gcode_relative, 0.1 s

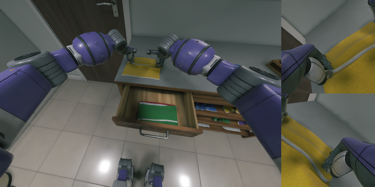R 687 -34 814, 1 0 -100, 100 2 1, 0, tips 13 46 122, 22 49 125, 4 50 124, -13 47 122. L 695 150 814, 1 0 -100, -100 10 -1, 0, tips 17 -46 121, 23 -59 125, 4 -59 124, -13 -54 122. Base. Head 8 56. Camera 176 10 1226, 55 8 -83, 14 -99 0

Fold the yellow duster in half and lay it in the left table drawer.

T1 G91 G1 X1.0 Y-0.2 Z0.7 A0.0 B0.0 C0.0 S0.4
